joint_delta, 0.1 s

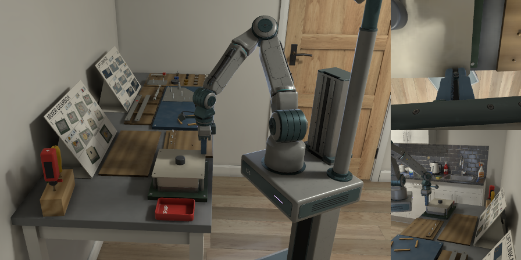R joints -74 -40 -100 140 -59 50 41, 297 -206 96, -2 -3 -100, -39 -92 3, 8. Torso joints 558. Base. Camera 901 1014 842, -38 -82 -44, -91 42 1

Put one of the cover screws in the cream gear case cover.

R499500498501498499501515 B500500500
